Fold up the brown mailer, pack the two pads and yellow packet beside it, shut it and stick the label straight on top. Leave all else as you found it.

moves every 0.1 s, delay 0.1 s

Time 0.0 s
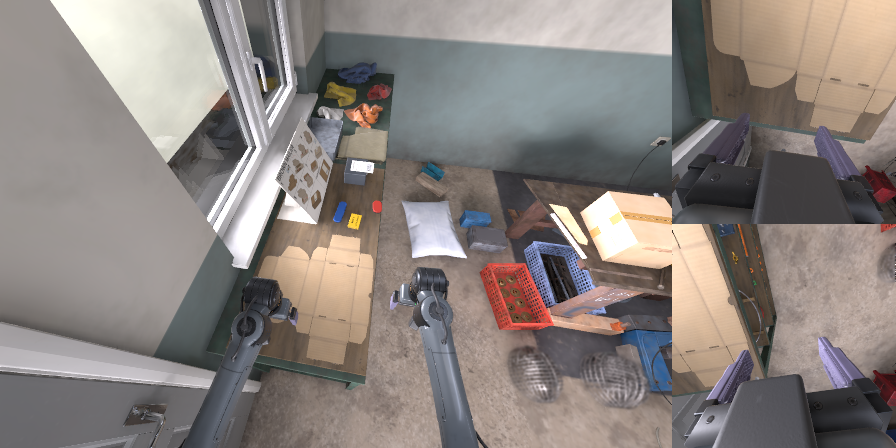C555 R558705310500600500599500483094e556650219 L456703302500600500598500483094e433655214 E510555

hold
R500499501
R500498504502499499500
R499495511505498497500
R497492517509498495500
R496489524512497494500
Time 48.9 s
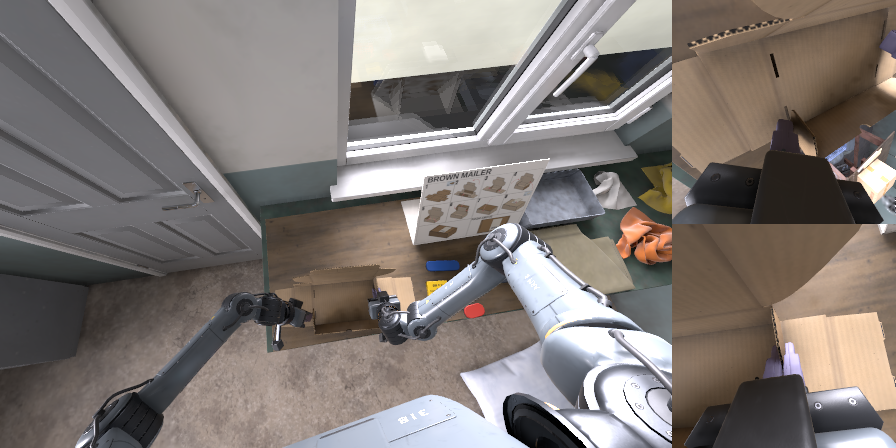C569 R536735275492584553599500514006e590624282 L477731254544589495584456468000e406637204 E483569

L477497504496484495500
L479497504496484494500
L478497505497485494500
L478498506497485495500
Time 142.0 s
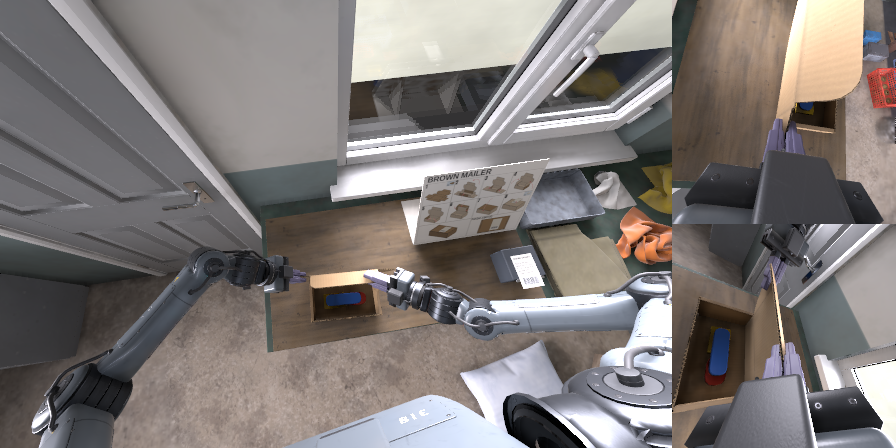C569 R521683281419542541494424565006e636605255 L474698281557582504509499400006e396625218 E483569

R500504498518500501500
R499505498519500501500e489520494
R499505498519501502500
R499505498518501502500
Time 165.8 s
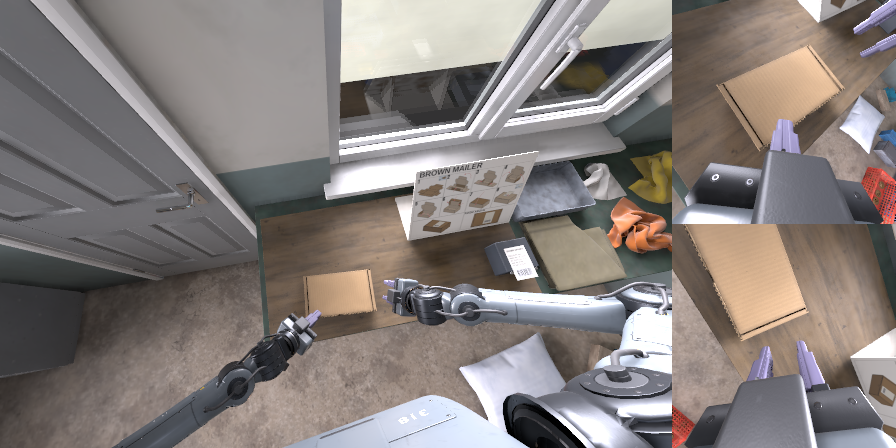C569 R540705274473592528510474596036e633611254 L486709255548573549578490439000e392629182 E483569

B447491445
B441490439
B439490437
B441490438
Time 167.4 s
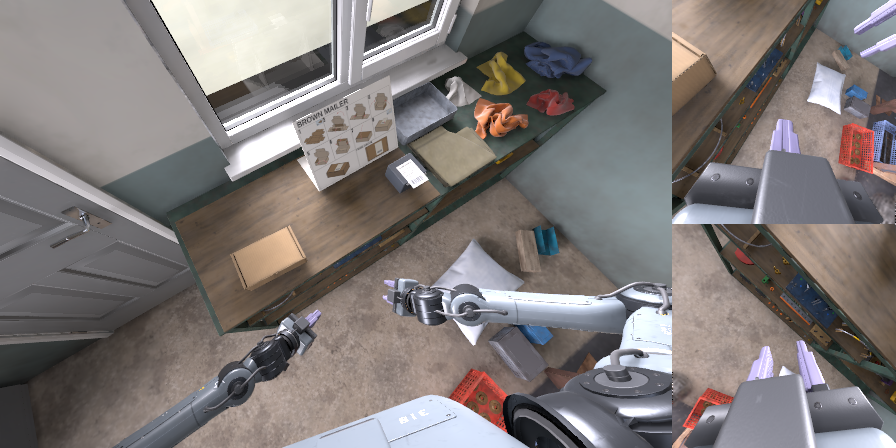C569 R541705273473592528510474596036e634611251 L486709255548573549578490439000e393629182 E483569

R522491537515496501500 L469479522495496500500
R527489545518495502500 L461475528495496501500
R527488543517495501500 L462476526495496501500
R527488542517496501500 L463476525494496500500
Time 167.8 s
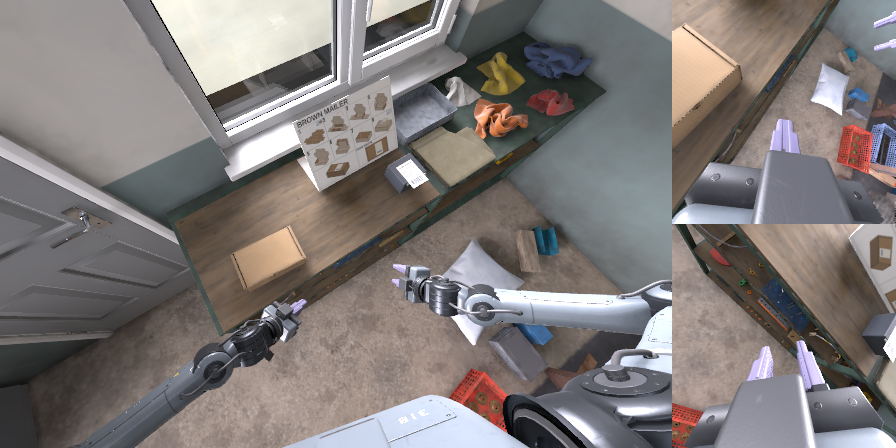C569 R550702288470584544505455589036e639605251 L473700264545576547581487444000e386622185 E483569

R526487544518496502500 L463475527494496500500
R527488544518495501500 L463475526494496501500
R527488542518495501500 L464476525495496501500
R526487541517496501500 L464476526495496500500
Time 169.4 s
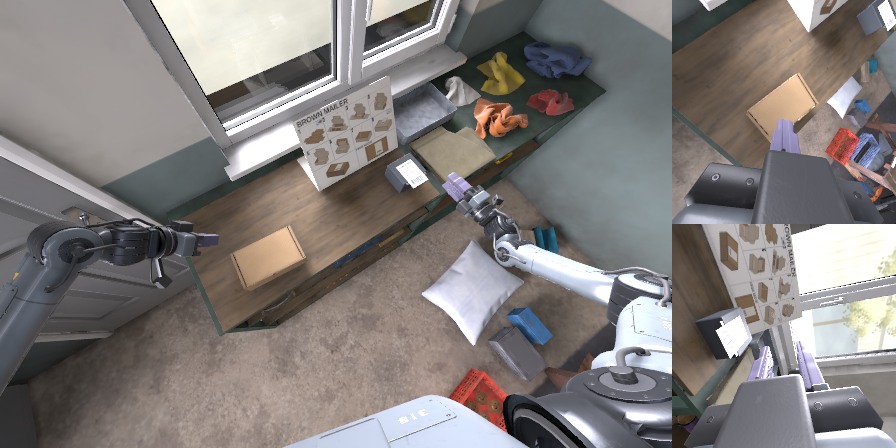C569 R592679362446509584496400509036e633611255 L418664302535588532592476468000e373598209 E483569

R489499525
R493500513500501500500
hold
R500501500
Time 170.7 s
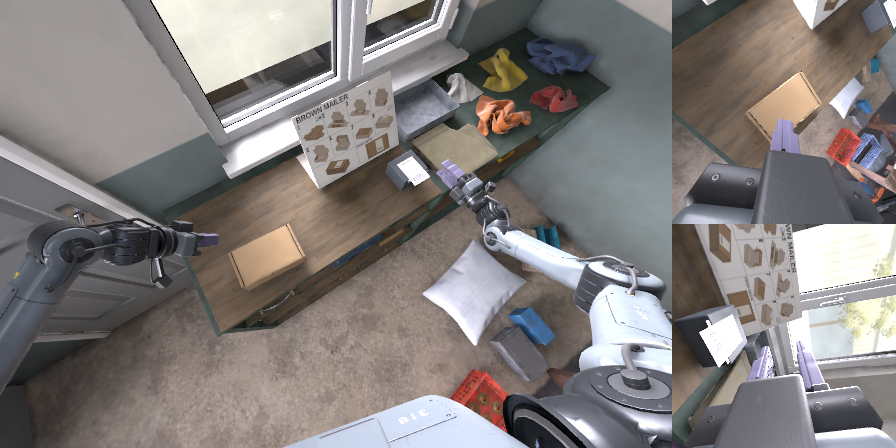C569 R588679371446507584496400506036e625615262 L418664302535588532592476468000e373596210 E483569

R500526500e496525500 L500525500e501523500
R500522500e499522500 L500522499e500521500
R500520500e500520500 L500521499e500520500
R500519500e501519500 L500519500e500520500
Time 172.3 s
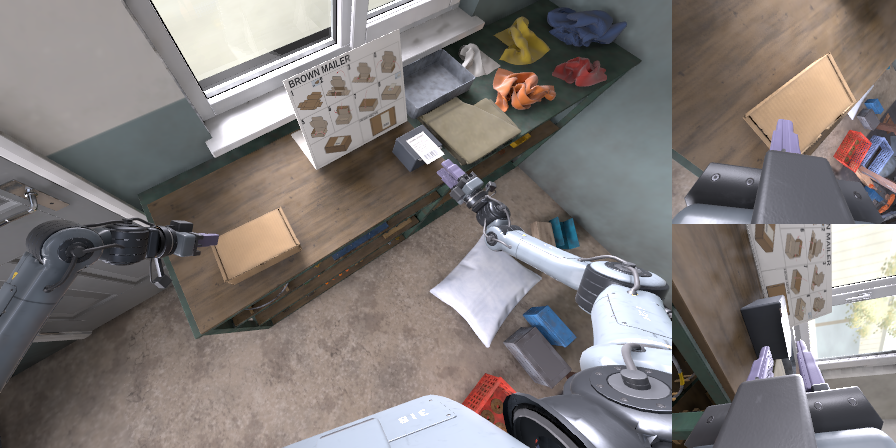C569 R588678371446507584496400506036e626616262 L418663302535588532592476468000e373597209 E483569

R500501500
hold
hold
R494500509 L500500500
R487500520
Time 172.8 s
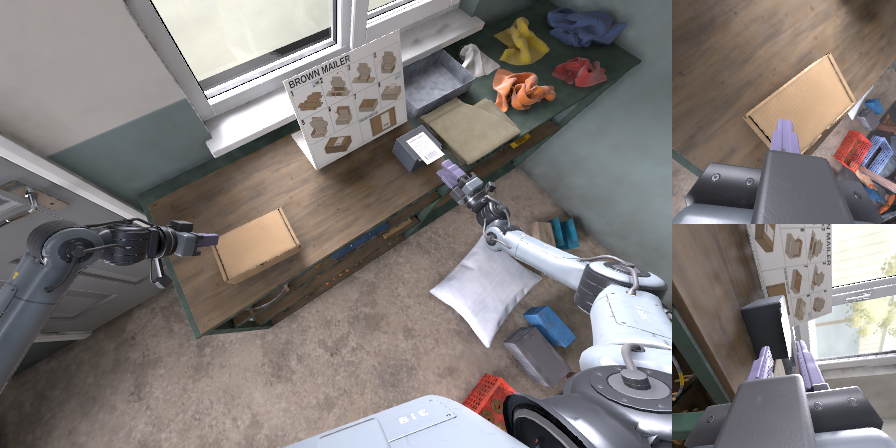C569 R588679371446507584496400506036e625616262 L418664302535588532592476468000e373597209 E483569

R485499522
R489500516
R495501509
R496501506
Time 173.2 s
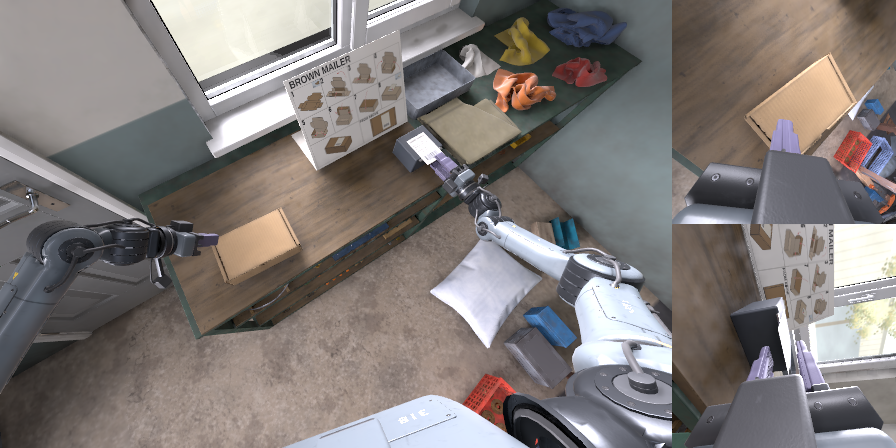C569 R583679379446507584496400506036e620619266 L418664302534588532592476468000e373597209 E483569

R497500505
hold
hold
R501501499500500500464
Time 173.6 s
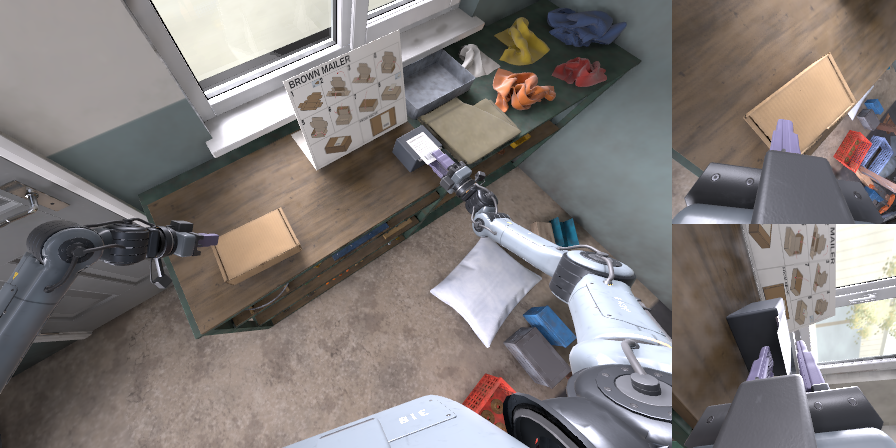C569 R582679381446507584496400506036e618619267 L418664302534588532592476468000e373597209 E483569

hold
R500500500
hold
hold
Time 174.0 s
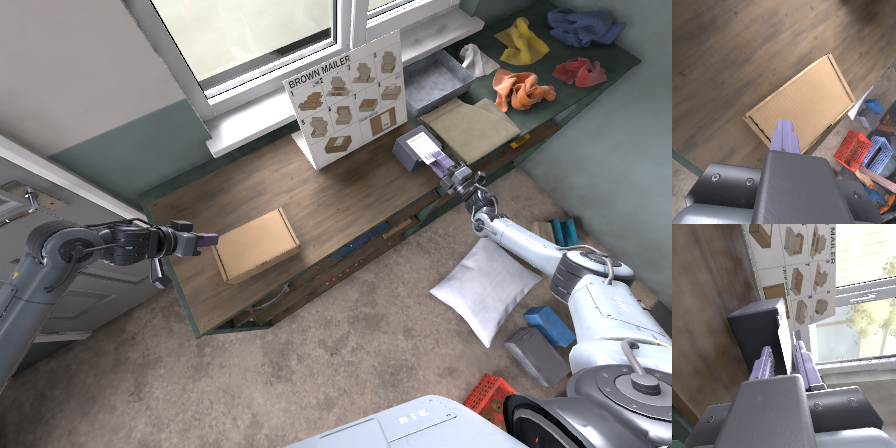C569 R582679381446507584496400506025e618619267 L418664302535588532592476468000e373597209 E483569

hold
hold
hold
R500497500
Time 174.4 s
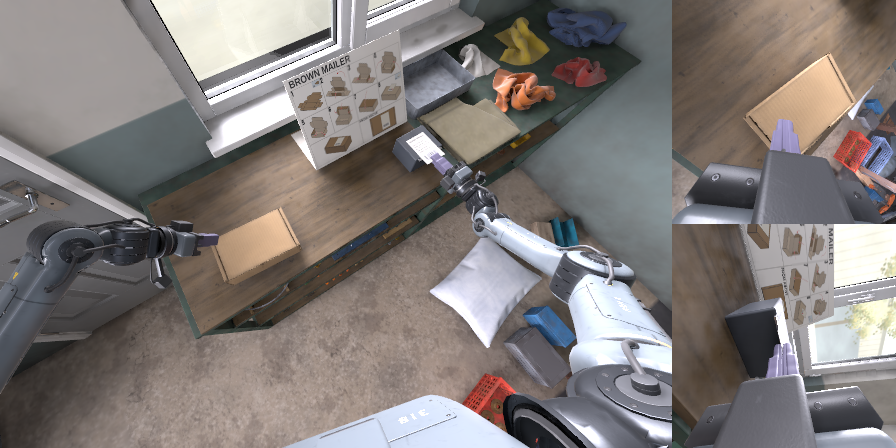C569 R582678381446506584497400505000e618619267 L418664302535588532592476468000e373597209 E483569

R500490500
R499483501
R496479501
R487474495
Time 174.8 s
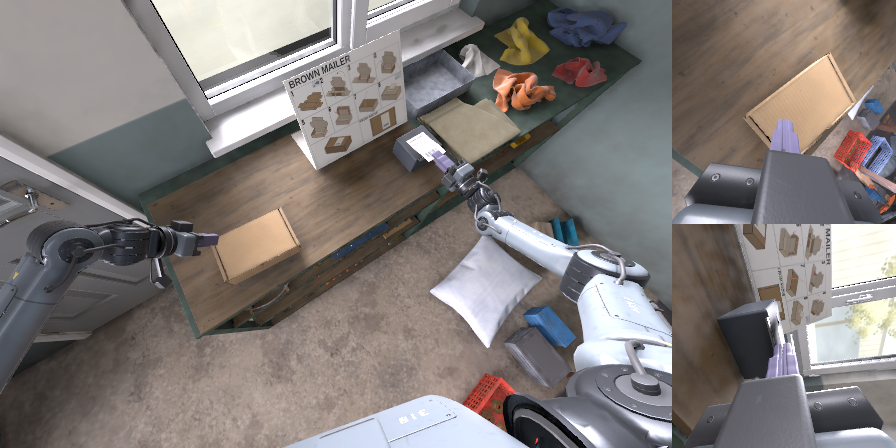C569 R582674381446507584496400506000e622616267 L418664302535588532592476468000e373597209 E483569

R476473487
R465484478
R457495472500501500500
R454500470
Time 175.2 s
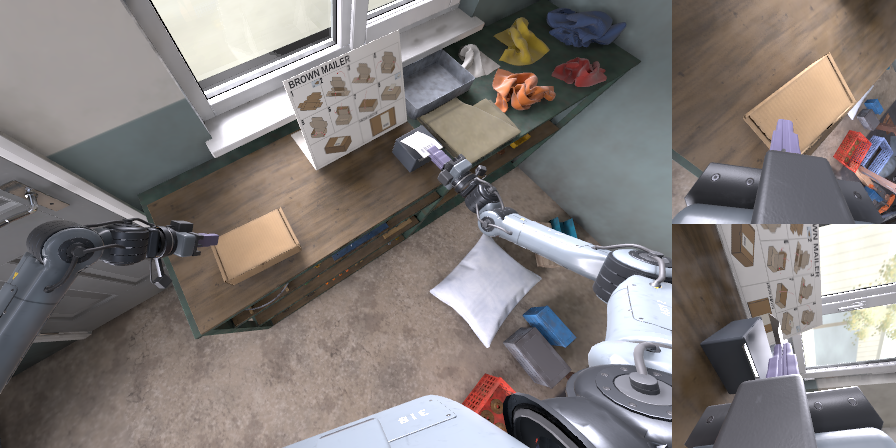C569 R572664376446507584496400506000e629608265 L418664302535588532592476468000e373597209 E483569

R455500470500501500500
R456500471e496506499
R456500471
R456499471500500500500
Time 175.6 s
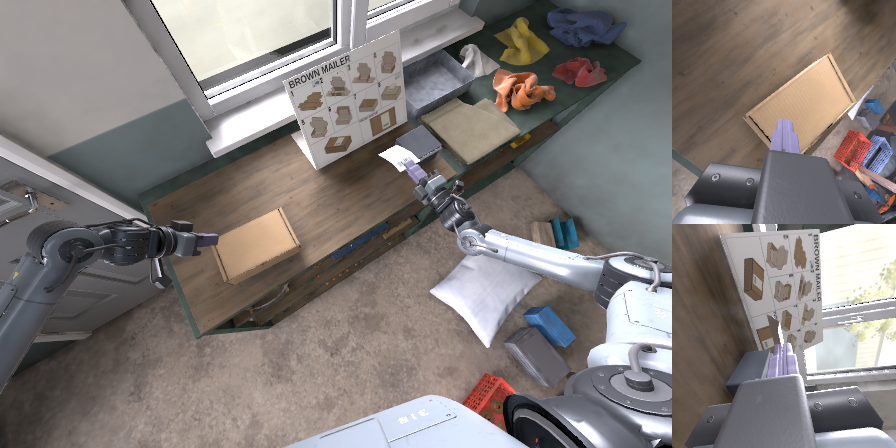C569 R552664362448508585496400506000e629611263 L418664302535588532592476468000e373597209 E483569

R455501470499501500500
R456500470
R456500470
R456500471500501500500
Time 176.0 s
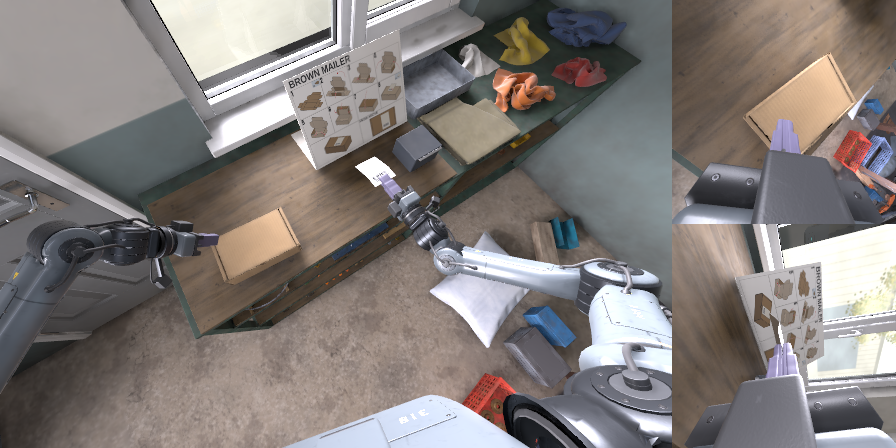C569 R533664349449508586496400507000e624618261 L418664302535588532592476468000e373597209 E483569

R455500471e476524497
R455500470e473524497
R456499471500501500500e471525494
R456500470e468525491
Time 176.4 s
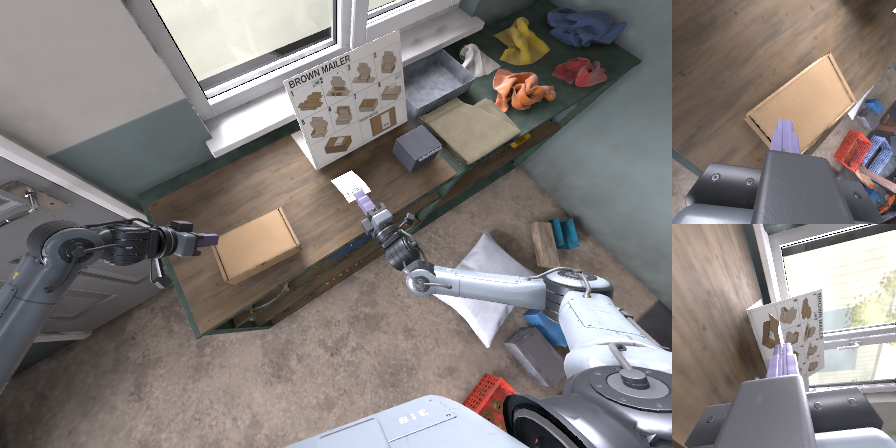C569 R513664336450508586496400507000e614628260 L418664302534588532592476468000e373597209 E483569

R455500470e465524490
R456500471500501500500e463523489
R456501471e460522487
R455501470500501500500e458520485
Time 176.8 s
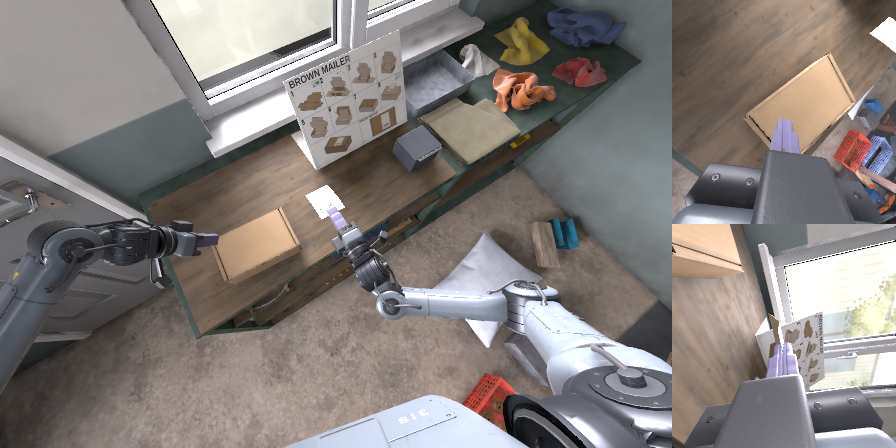C569 R494664323451509587496400508000e599639255 L418664302534588532592476468000e373597209 E483569

R455500471e456518485
R454501473e455515485
R453503475e453511484
R453505477e452508484
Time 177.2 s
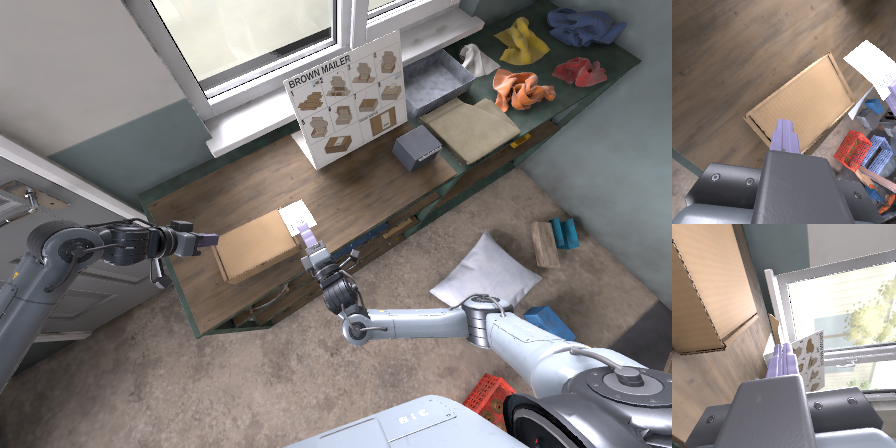C569 R474664311452509587496400508000e580646249 L418664302534588532592476468000e373597209 E483569

R454505479e454505484
R463504484e462502487
R473503488e472499490
R482502492e480499493
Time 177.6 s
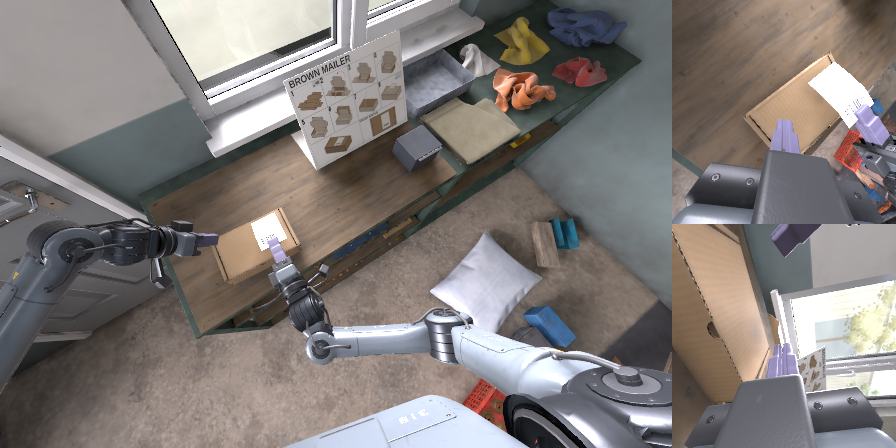C569 R454666302452508587496400507000e560649242 L418664302534588532592476468000e373597210 E483569

R487501494e486499495
R493501497
hold
hold
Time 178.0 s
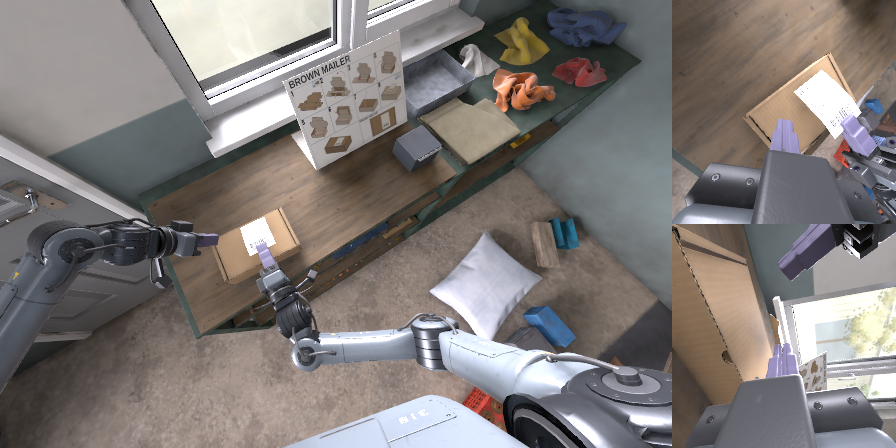C569 R448667299452509587496400508000e554648240 L418664302534588532592476468000e373597209 E483569

hold
R500506500 L514505512
R500512500 L529509523
R501512500 L537511529
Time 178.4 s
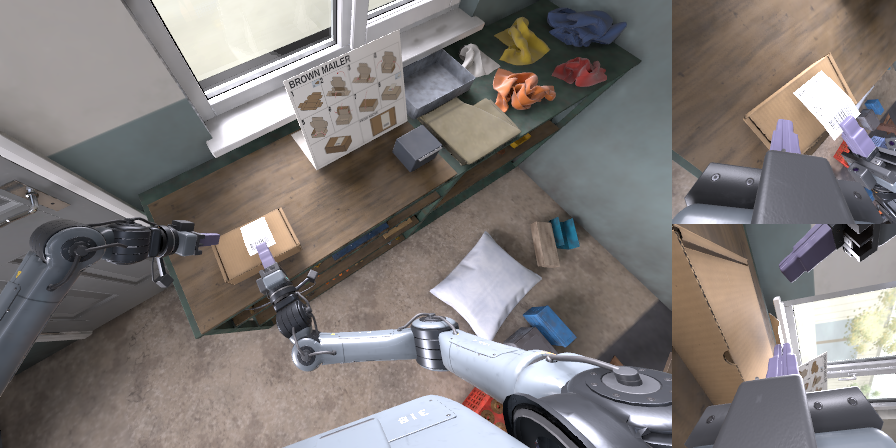C569 R448668299452509587496400508000e554648240 L420665303534588532592476468000e375599212 E483569

R500509500 L534511527
R499508499 L527514521
R500509499 L520517516
R501510499 L511517509
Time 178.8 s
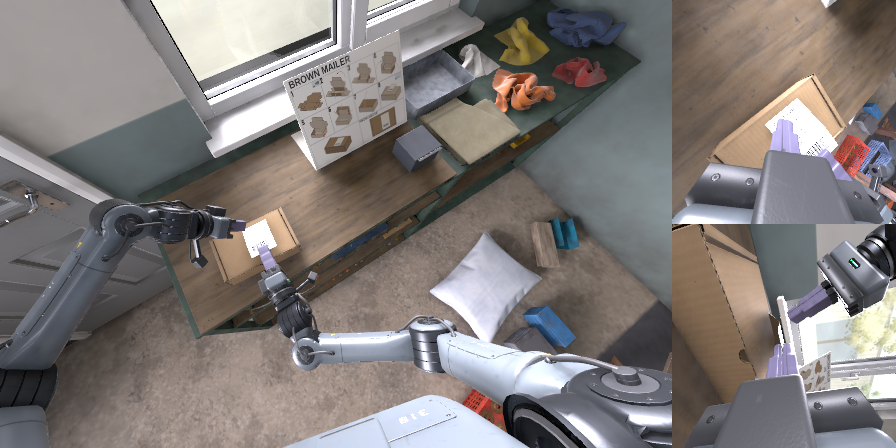C569 R448673299452508587496400507000e553648238 L435670315535588532592476468000e383605225 E483569

R501509499 L504515503
R500507498 L500512500
R500505498 L500509500
L500506500
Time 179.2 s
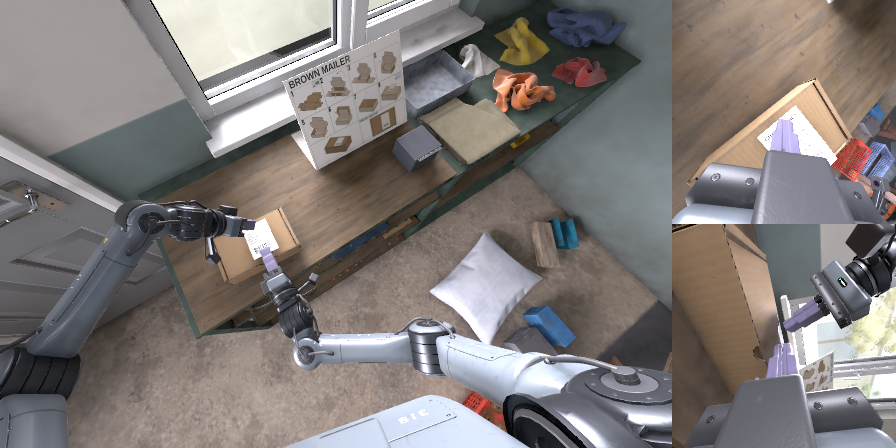C569 R448676298452509587496400508000e552648237 L438677317535588532592476468000e386608227 E483569

L500504500
R500500501 L500504500
R500500500500501500513 L500504500
R500499500
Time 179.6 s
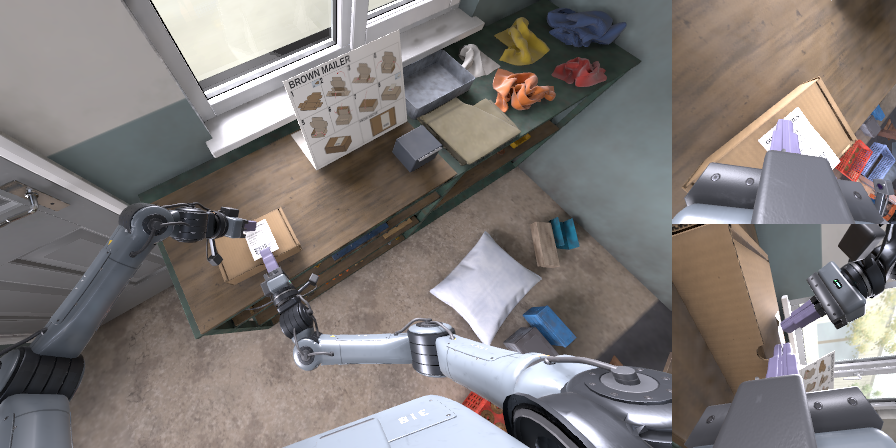C569 R448677298452509587496400508000e552648237 L438679317535588532592476468000e387609227 E483569

R501498500500500500500
R501496500 L500503499
hold
R500498499
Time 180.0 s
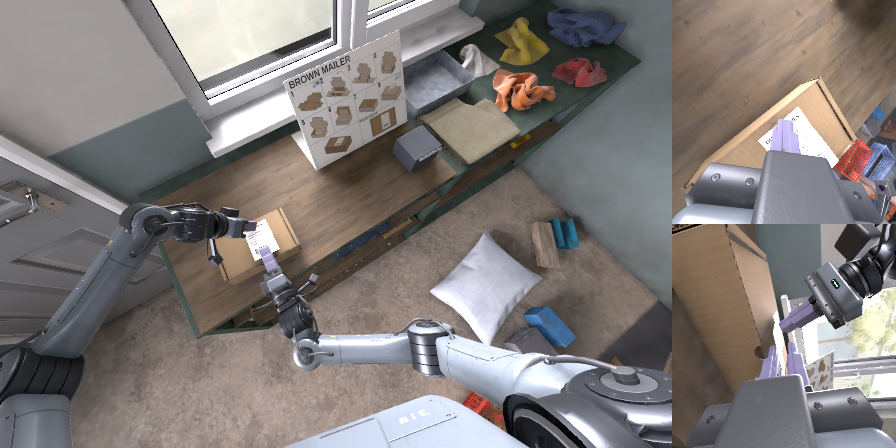C569 R448676298452509587496400508013e552648237 L438679317535588532592476468000e387609227 E483569

hold
R503500495
R506500489
R510501482
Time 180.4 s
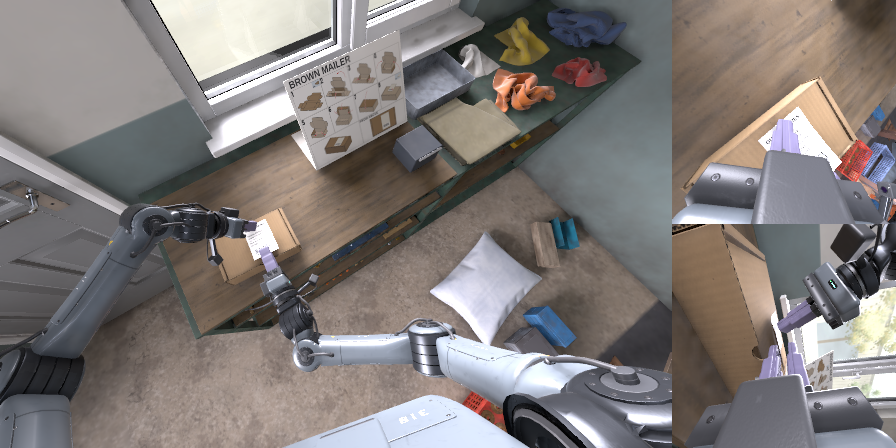C569 R449676297452509587496400508013e552649236 L438679317535588532592476468000e387609227 E483569

R511503479500500500493
R508510485
R503517494
R499519501
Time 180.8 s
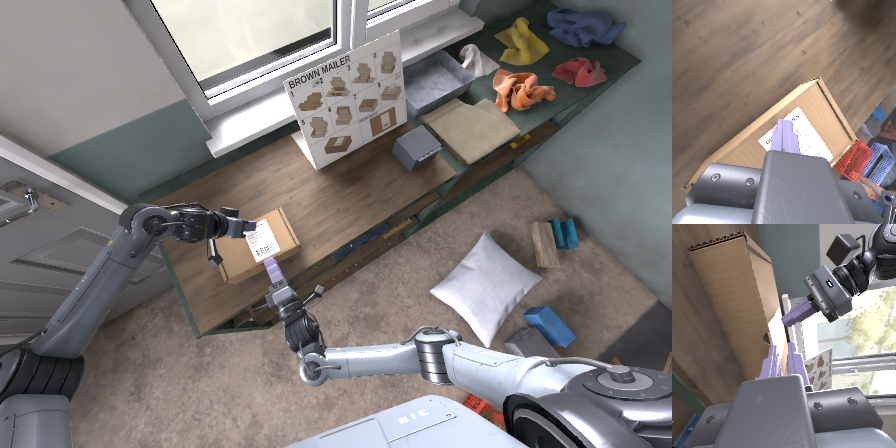C569 R453678290452509587496400508013e556650233 L438679317535588532592476468000e387609227 E483569

R497516505 L500502498
R497509504 L504503491
L509503483
L512504479499500500500
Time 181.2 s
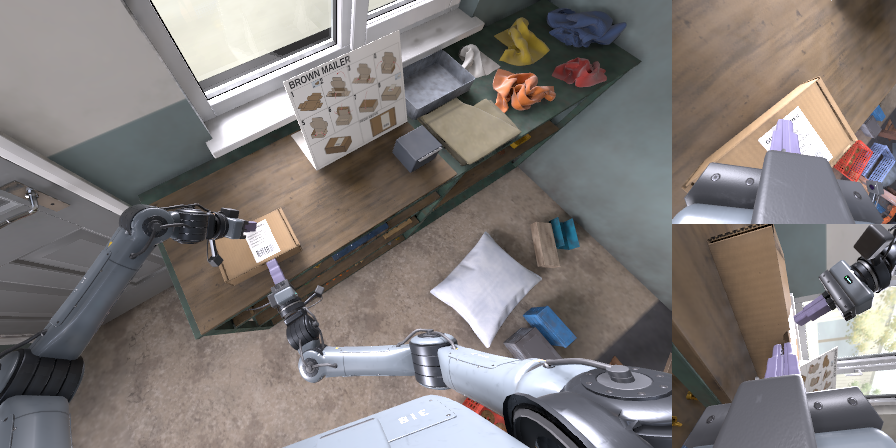C569 R452684291452508587496400507002e553649231 L438679316534588533592476468000e386609226 E483569

L513504478
L513504478
L512504477
L513504477
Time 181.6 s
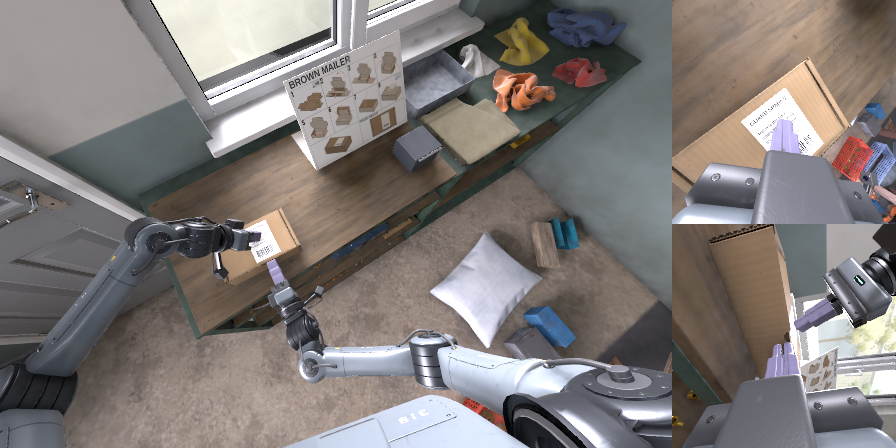C569 R452684291452508587496400507003e553649231 L442679308534588533592477468000e384610221 E483569

L513504478
L513503478e496500491
L512503479
L507503487
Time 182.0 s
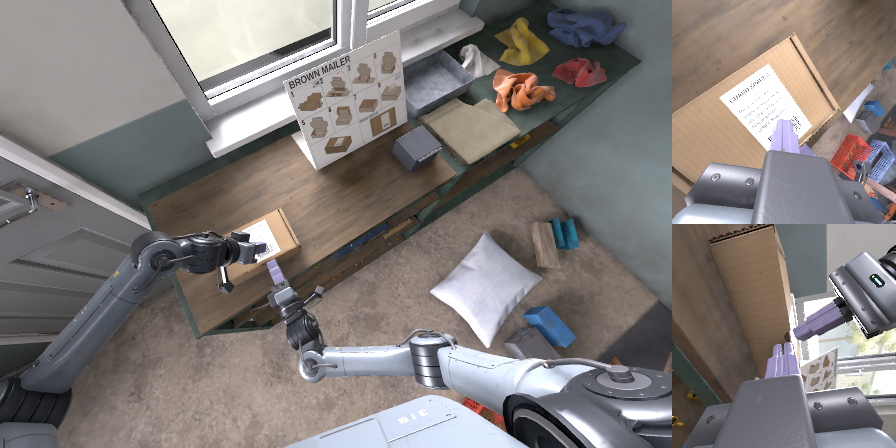C569 R452684291452509587496400507002e553649231 L447679300534588533592477468000e383611216 E483569

hold
hold
hold
R516491492500500500540e519502504 L496483495499500500540
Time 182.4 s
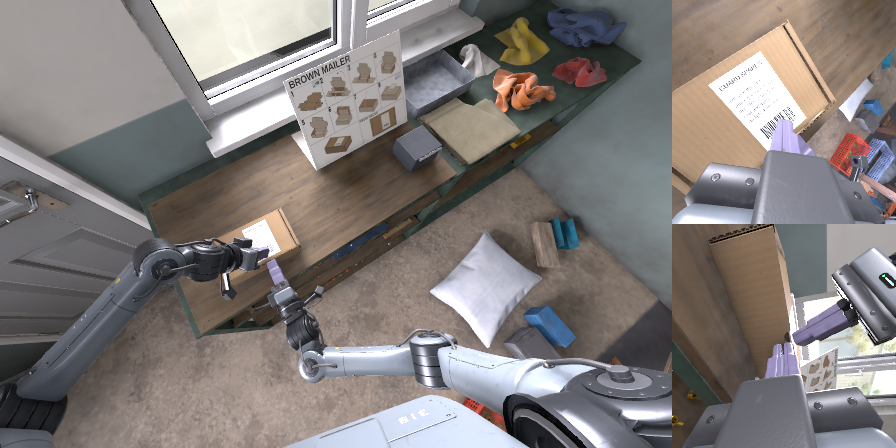C569 R452684291452509587496400508002e553649231 L449680297534588533592476468000e382611214 E483569

R533483486500500500540e539504506 L489467493499500500540
R542480496500500500540 L477467492500500500540
R543476512500500500540 L465477487500500500540
R542475519500500500540 L458483486500500500540
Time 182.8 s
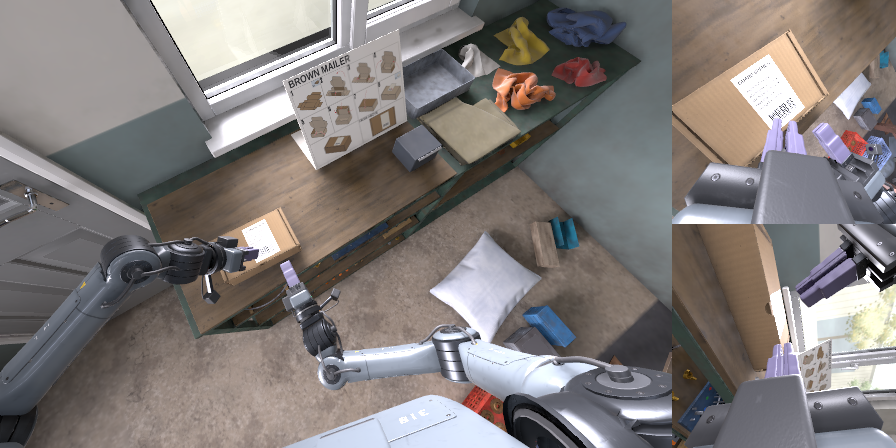C569 R466677289452509587496400508005e566650234 L442668293534588532592476468016e378605212 E483569

R540476518500500500537 L458486485500500499526
R532481514 L460487485
R521488510e521493511 L463489486
R510494505 L471491489
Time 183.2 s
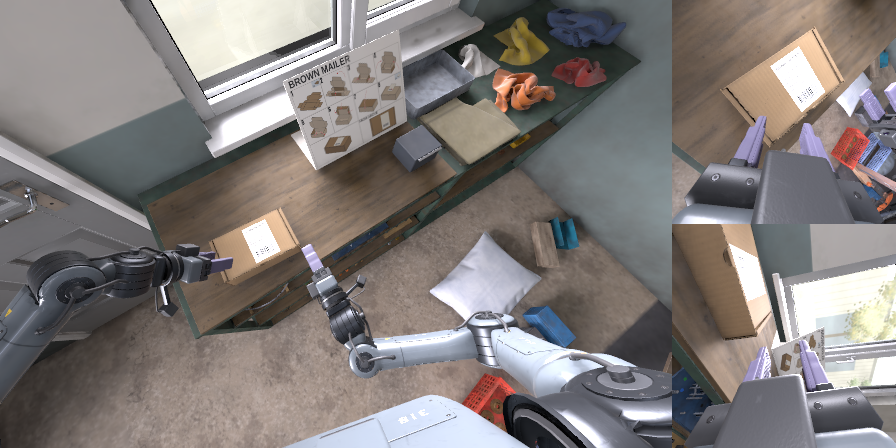C569 R482668296452510587495400508046e585647241 L424662287534588532592476469049e370595199 E483569

L479494493
L490498496
hold
L500500500
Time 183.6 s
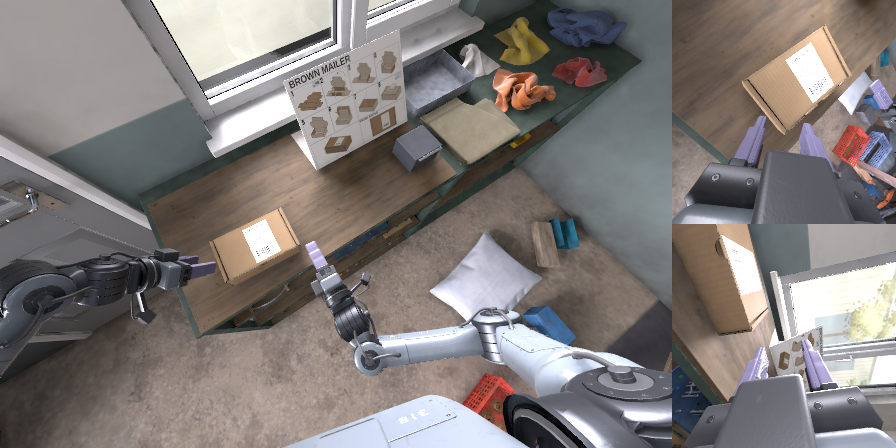C569 R483667297452509587496400508049e588646243 L416660284534588532592476468049e368590192 E483569

hold
hold
hold
hold
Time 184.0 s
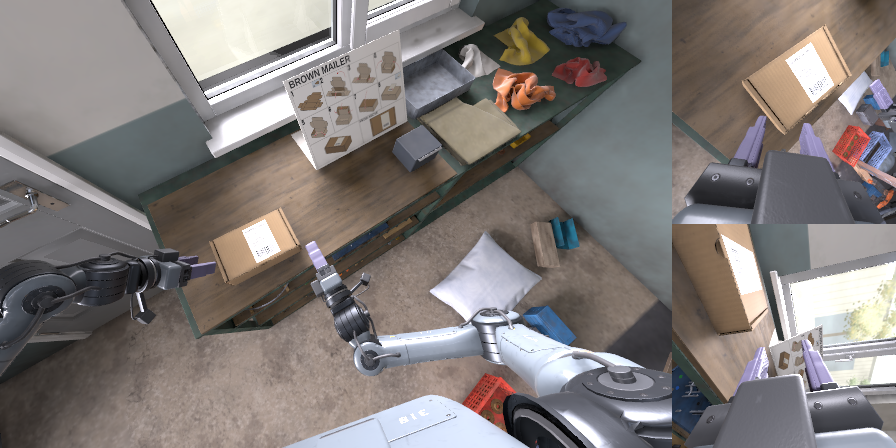C569 R483667297452509587496400508049e588646243 L416660284534588532592476469049e368590192 E483569

hold
hold
hold
hold
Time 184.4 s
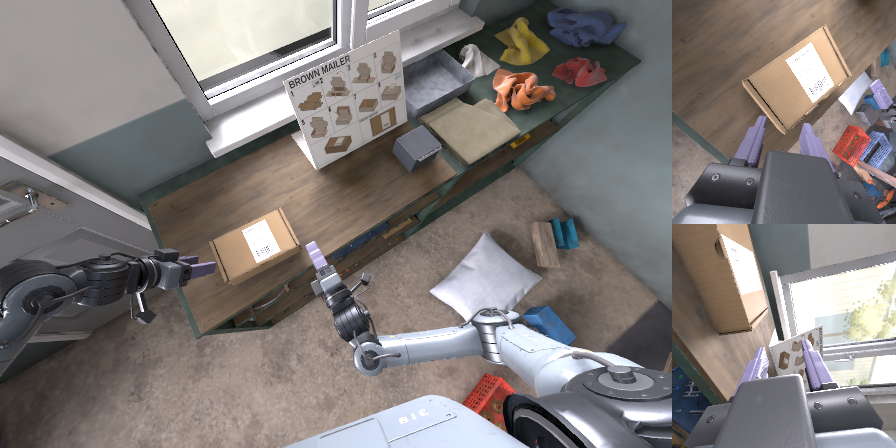C569 R483667297452509587496400508049e588646243 L416660284534588532592476469049e368590192 E483569

done
